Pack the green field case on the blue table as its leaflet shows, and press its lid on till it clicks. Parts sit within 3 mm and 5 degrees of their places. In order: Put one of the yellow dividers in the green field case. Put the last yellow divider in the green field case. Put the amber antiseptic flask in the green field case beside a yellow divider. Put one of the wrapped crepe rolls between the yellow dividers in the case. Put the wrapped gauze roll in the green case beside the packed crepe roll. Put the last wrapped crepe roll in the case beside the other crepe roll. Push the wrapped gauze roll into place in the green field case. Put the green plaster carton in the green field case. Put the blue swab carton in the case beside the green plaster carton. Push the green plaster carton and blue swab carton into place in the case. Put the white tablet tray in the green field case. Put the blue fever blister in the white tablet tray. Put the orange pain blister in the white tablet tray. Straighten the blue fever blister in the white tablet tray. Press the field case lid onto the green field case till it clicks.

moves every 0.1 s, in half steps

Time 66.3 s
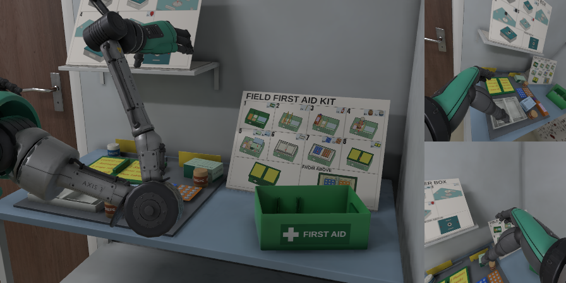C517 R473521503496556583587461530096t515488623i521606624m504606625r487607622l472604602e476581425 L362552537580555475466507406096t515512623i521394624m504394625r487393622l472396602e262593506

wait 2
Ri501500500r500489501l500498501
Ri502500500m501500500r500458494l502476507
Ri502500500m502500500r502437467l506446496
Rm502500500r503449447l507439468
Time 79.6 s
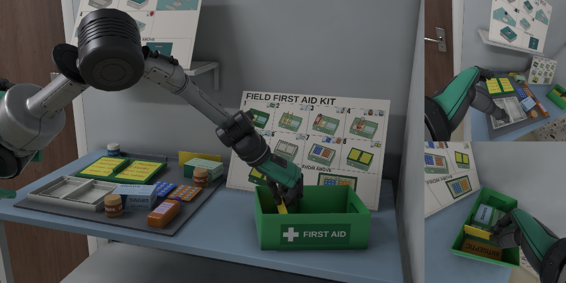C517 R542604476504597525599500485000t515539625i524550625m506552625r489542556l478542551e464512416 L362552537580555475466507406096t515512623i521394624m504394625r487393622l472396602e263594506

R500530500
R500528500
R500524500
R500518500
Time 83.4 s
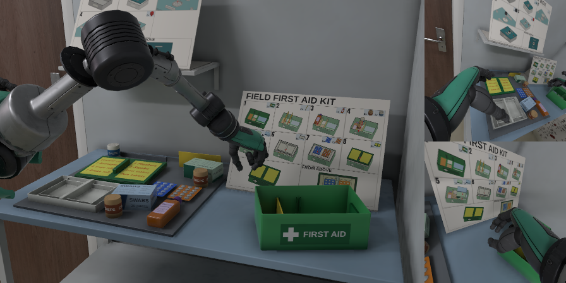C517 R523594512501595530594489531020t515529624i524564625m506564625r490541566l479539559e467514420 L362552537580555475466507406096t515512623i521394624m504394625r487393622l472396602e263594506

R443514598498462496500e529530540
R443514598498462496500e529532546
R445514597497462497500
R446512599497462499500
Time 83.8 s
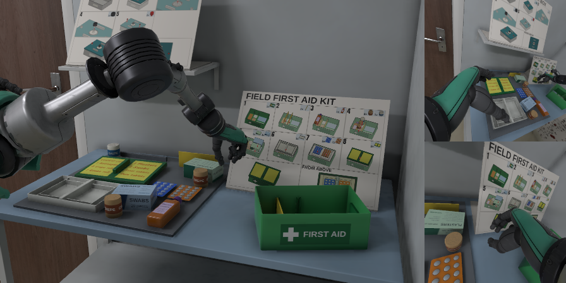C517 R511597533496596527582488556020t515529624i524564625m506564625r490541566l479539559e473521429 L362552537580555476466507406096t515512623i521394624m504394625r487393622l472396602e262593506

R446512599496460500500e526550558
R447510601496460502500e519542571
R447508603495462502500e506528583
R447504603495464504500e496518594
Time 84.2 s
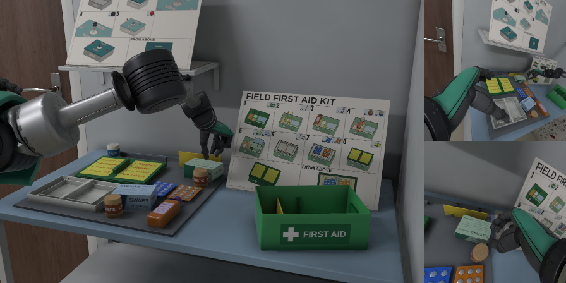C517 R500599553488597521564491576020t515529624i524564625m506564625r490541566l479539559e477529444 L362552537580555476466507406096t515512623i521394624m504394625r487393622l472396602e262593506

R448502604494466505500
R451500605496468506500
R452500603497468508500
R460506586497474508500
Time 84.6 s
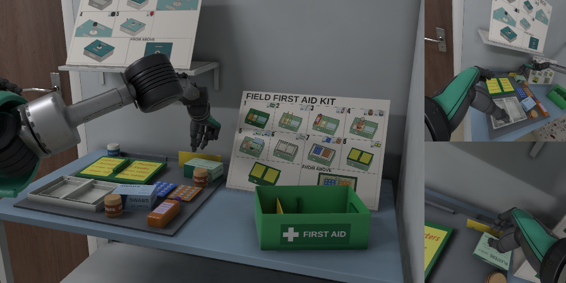C517 R490600573480597513545498589020t515529624i524564625m506564625r490541566l479539559e473534464 L362552537580555475466507406096t515512623i521394624m504394625r487393622l472396602e262593506

R470518560496482506500
R482520534499490503500
R493512514501496502500
hold
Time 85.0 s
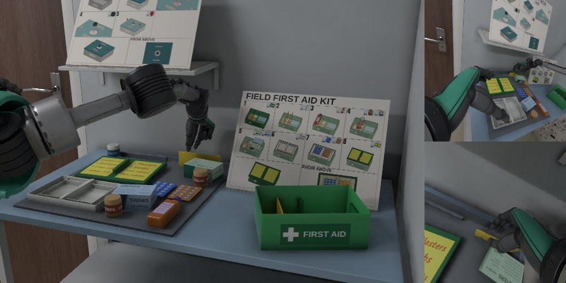C517 R486603582476597509537501593020t515529624i524564625m506564625r490541566l479539559e470539474 L362552537580555475466507406096t515512623i521394624m504394625r487393622l472396602e262593506

hold
hold
R503510501
R505522502502500499500
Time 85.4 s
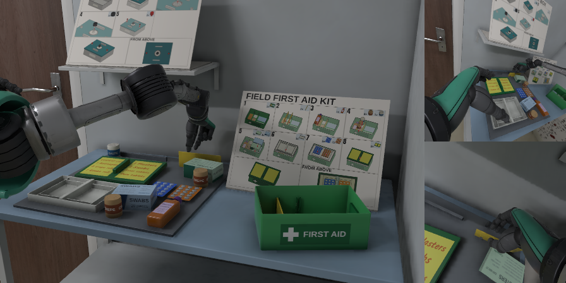C517 R487604582476597509537500593020t515529624i524564625m506564625r490541566l479539559e470539474 L362552537580555475466507406096t515512623i521394624m504394625r487393622l472396602e262593506

R504528500
R502524499
R498520501
R498516501
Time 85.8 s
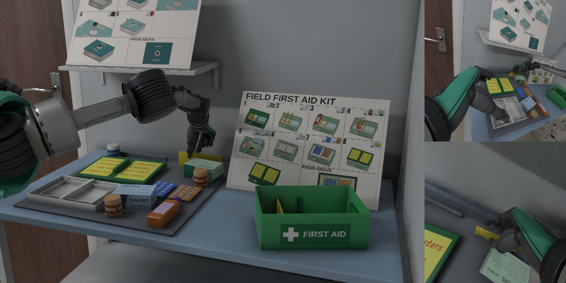C517 R487609582476597510537500593020t515529624i524564625m506564625r490541566l479539559e470542475 L362552537580555475466507406096t515512623i521394624m504394625r487393622l472396602e262593506

hold
hold
R499500498
hold
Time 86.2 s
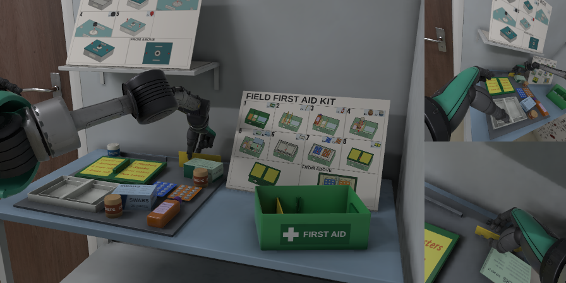C517 R487610582476597510537500593020t515529624i524564625m506564625r490541566l479539559e470542475 L362552537580555475466507406096t515512623i521394624m504394625r487393622l472396602e262593506

Rt500503500i500497500m500497500
Rt500505500i500495500m500495500
Ri500495500
Rt500504500i500495500m500495500
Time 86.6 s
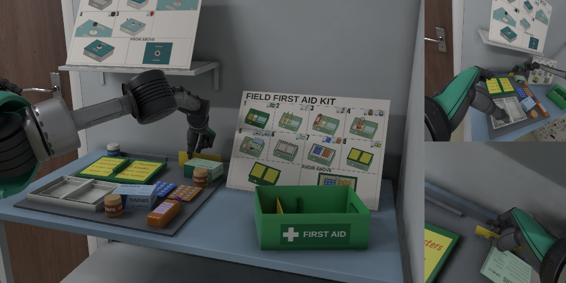C517 R487610582476597510537500593011t515533624i524559625m506560625r490541566l479539559e470542475 L362552537580555475466507406096t515512623i521394624m504394625r487393622l472396602e262593506

Rt500504500i500495500m500495500
Rt500504500i500495500m500495500
Rt500504500i500495500m500495500
Rt500504500i500495500m500495500
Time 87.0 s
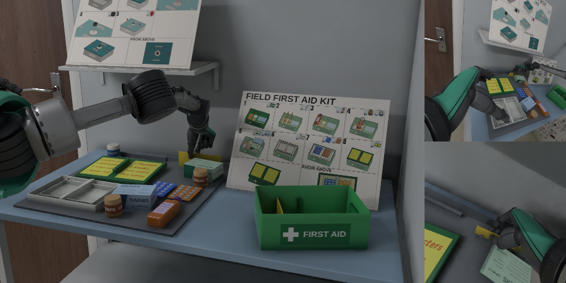C517 R487610582476597510537500593001t515537624i524554626m506554626r490541566l479539559e470542475 L362552537580555475466507406096t515512623i521394624m504394625r487393622l472396602e262593506

R500496500
R501472502502500499500t500507497i499497498m500497498r500500499
R500446500505500498500t501516494i498494497m500494496r500500497l500500497
R504426485516504491500t502522490i497491495m499492494l501500497 L499498498
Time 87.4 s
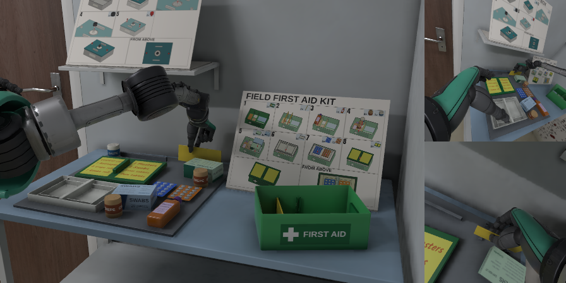C517 R487603582478597513537497593000t515539624i524552625m506553625r490541564l479539558e470540474 L362552537580555475466507406096t515512623i521394624m504394625r487393622l472396602e262593506

R509426465525510487500t502520492r500500497
R516426447528516485500i497490496m499490495r500500497l501501498
R523430435529520487500l500500498e507430407
R532432424527522492500r500500497l500500498
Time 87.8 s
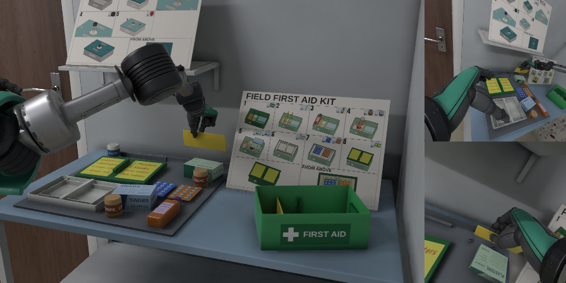C517 R491588572490594534546474585000t515540624i523553625m505552625r490540561l479540555e474528457 L362552537580555475466507406096t515512623i521394624m504394625r487393622l472396602e262594506

R540438414523524496500r500501497l500500498
R549446410517526499500
R556454409513526501500r500501497l500501498e513516393
R558462410511524504500e497498409
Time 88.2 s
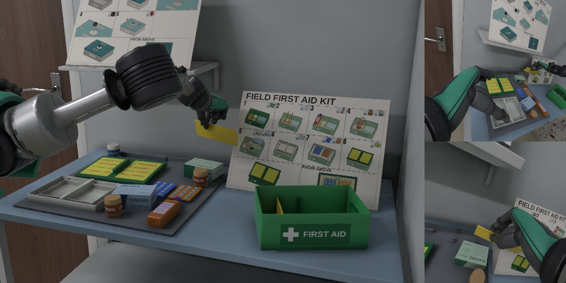C517 R501577555497588547560464571000t515540624i523553625m505552625r490541558l478540553e476526435 L362552537580555475466507406096t515512623i521394624m504394625r487393622l472396602e263594506

R560464409507524506500e479472424
R563472406501524506500r500501498l500501499e467456436
R566474407499522507500e457446449
R569480405497522508500e453440464
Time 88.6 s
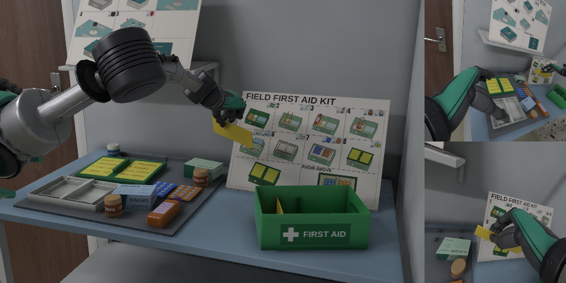C517 R513572536500587550572465561000t515540624i523553625m505552625r490542556l478541551e470519421 L361552537580555475466507406096t515512623i521394624m504394625r487393622l472396602e262593506

R572486406495520509500e456448471
R573488408493520510500e474478466
R571492409492520510500
R569498410490518511500
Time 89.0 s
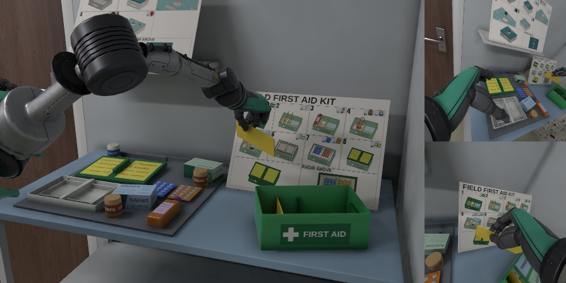C517 R527570517500589546582473551000t515540624i523553625m505552625r490542556l478542551e464514413 L362552537580555475466507406096t515512623i521394624m504394625r487393622l472396602e262594506

R567504411488516512500
R568510412486516513500
R569514414483518512500
R570520416483520512500
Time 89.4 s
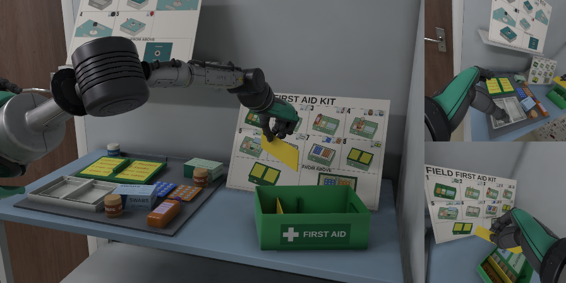C517 R541573499497593537589485543000t515540624i523553625m505552625r490542556l478542551e466521406 L362552537580555475466507406096t515512623i521394624m504394625r487393622l472396602e263594506

R568530417482520513500
R563542426482522513500
R555552436483526512500
R535558460488524508500e509492529
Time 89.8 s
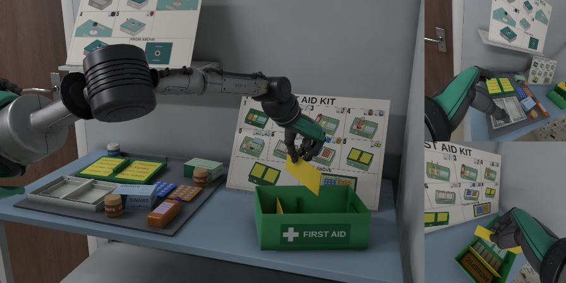C517 R553583484493596528596498529000t515540624i523553625m505552625r490542556l478542551e468524408 L362552537580555475466507406096t515512623i521394624m504394625r487393622l472396602e262594506

R517554479491520504500
R504534494
hold
hold
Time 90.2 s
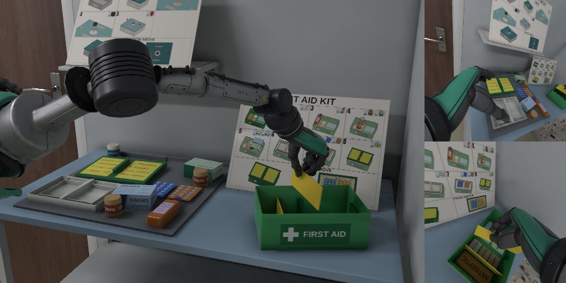C517 R554589483494597525597500523000t515540624i523553625m505552625r490542556l478542551e469523412 L362552537580555475466507406096t515512623i521394624m504394625r487393622l472396602e263594506

hold
R498500501501502487500
R497504503501502478500
R495512502501500482500
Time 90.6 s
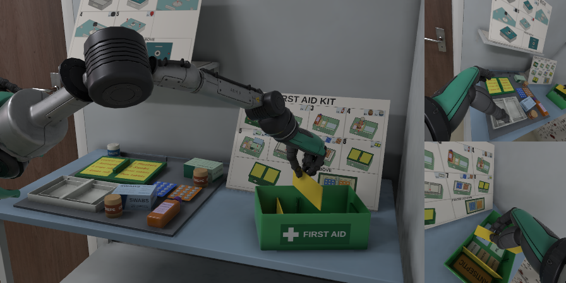C517 R554589483504597525597491522000t515540624i523553625m505552625r490542556l478542551e467519413 L362552537580555475466507406096t515512623i521394624m504394625r487393622l472396602e263594506

R496520502501502493500
R501522502500512500500
R504520500500526500500
R505516502500532500500
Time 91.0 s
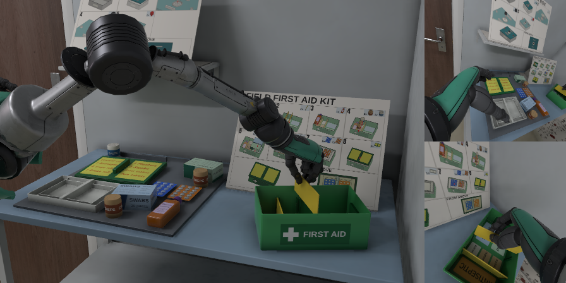C517 R555594483508597525599489511000t515540624i523553625m505552625r490542556l478542551e466514419 L362552537580555475466507406096t515512623i521394624m504394625r487393622l472396602e263594506

R504516505500532500500
R503512503500522500500
R502512499
hold
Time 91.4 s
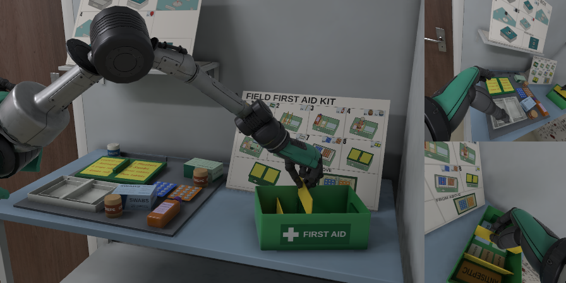C517 R555596483511597524599489498000t515540624i523553625m505552625r490542556l478542551e466511427 L362552537580555475466507406096t515512623i521394624m504394625r487393622l472396602e263594506

hold
hold
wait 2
R497500499
R497500499502498499500
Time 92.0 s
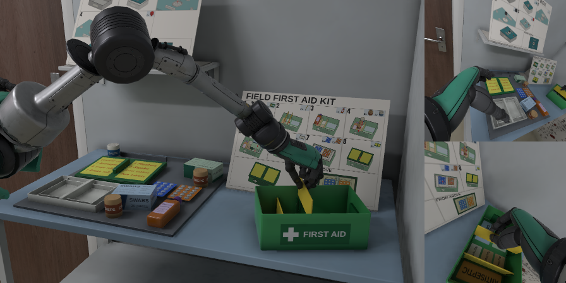C517 R555596483511597524599489498000t515540624i523553625m505552625r490542556l478542551e466511427 L362552537580555475466507406096t515512623i521394624m504394625r487393622l472396602e263594506

R497504499
R499508498
R500512500
R500514500
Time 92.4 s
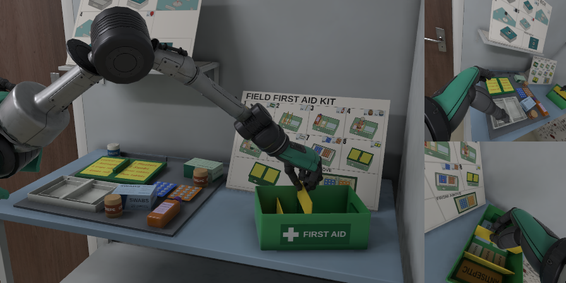C517 R555598483511596525599489499000t515540624i523553625m505552625r490542556l478542551e467512427 L362552537580555475466507406096t515512623i521394624m504394625r487393622l472396602e263594506

R500520500
R500526500
R500530500
R500530500
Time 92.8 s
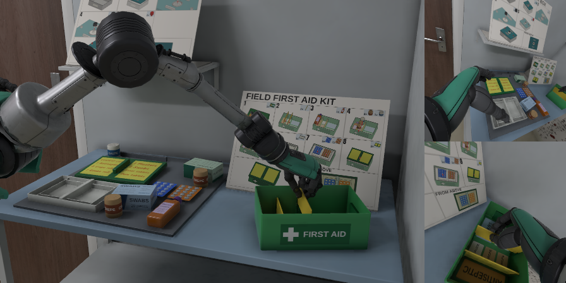C517 R555603484511596525599489499000t515540624i523553625m505552625r490542556l478542551e468514428 L362552537580555475466507406096t515512623i521394624m504394625r487393622l472396602e263594506

R499530498
R497528499
R498524501
R498518501
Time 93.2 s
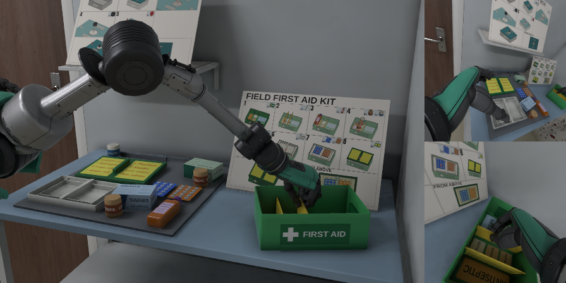C517 R555609483511596524599489499000t515540624i523553625m505552625r490542556l478542551e470517428 L362552537580555475466507406096t515512623i521394624m504394625r487393622l472396602e263594506

R500514500
R499512498
R500508500
hold
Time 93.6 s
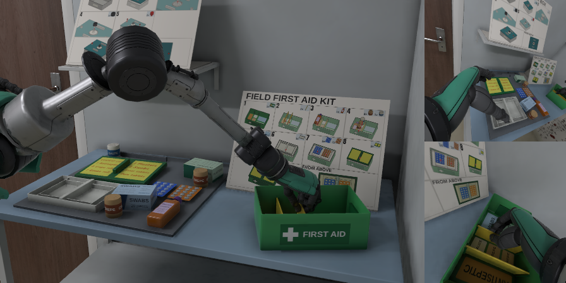C517 R555611483511596525599489499000t515540624i523553625m505552625r490542556l478542551e472519427 L362552537580555475466507406096t515512623i521394624m504394625r487393622l472396602e263594506

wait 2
Rt501509497i499495498m500495497
Rt500499500i500499500m500499500
Ri500501500m500501500
Rt500499500i500502500m500502500
Rt500499500i500502500m500502500
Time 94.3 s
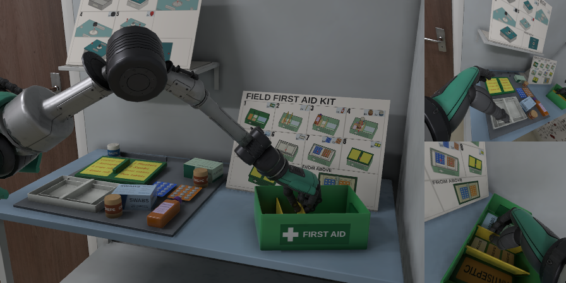C517 R555611484511596525599489499002t515538624i523555626m506554625r490542556l478542551e472519427 L362552537580555475466507406096t515512623i521394624m504394625r487393622l472396602e263594506

Rt500498500i500503500m500503500
Rt500493500i500507500m500507500r500500503l500499501
Rt500494500m500507500r500499504l501497503
Rt500496500r500498507l501498505
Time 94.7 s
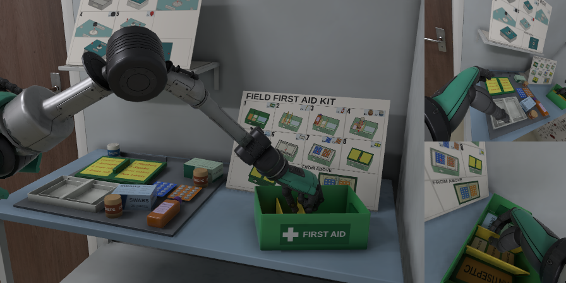C517 R555611484511596525599489499014t515532624i523561626m506561625r490542559l478539553e472519427 L362552537580555475466507406096t515512623i521394624m504394625r487393622l472396602e263594506

Rl501499503
Rm501501500r500500504l500500502
Rr500500502l500500502
R499500498r500500502
Rr500500502
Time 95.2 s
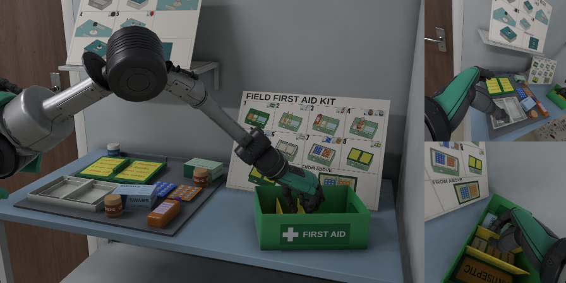C517 R555611483511596525599489499016t515531624i523562626m507563625r490540565l478539557e472519427 L362552537580555475466507406096t515512623i521394624m504394625r487393622l472396602e263594506

Rl501500502
R500482500t500494501i501506500m500506500r500500501e493484508
R500450500e480462513
R494422505503500497500t500495500l500500501e468450508
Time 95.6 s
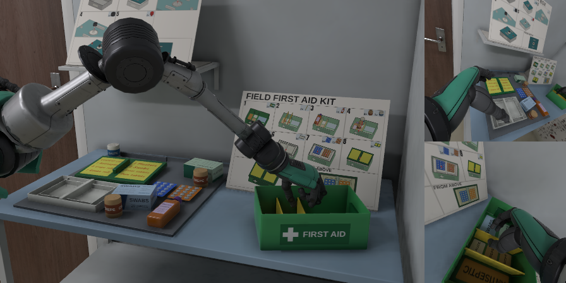C517 R555605483511596525599488499026t515527625i524567626m507568625r490540566l479539559e470516429 L362552537580555475466507406096t515512623i521394624m504394625r487393622l472396602e262593506

R484412514506498495500i500502500e463450497
R466430531513500499500e467460491
R443460554517506503500e481482478
R422490570518510510500e498504470
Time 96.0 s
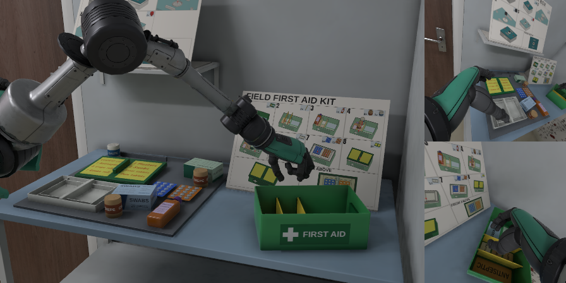C517 R546593492513593533599488496028t515525624i524568626m507569625r490540566l479539560e464508427 L361552537580555475466507406096t515512623i521394624m504394625r487393622l472396602e262593506

R414506576517510512500e504512480
R410514569514510518500e505506498
R406524560510512522500e506504508
R403530548505512526500e505504511
